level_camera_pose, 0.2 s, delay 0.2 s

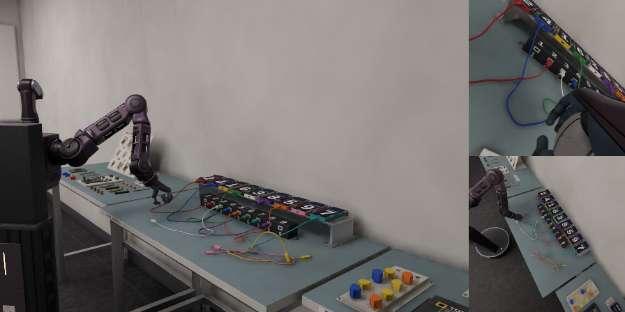R -301 488 1612, 0 100 0, 87 0 48, 8, tips 15 25 91, 15 54 91, 5 37 63, -9 34 56, -18 33 50. Base. Camera 569, 0 17 99, 100 -1 0
R425622653500600500587500548008t500500500i500500500m500500500r500500500l500500500 B500500500

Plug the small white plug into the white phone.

R425622652500600500588500548008t500499500m500499500l499500500 B429506572
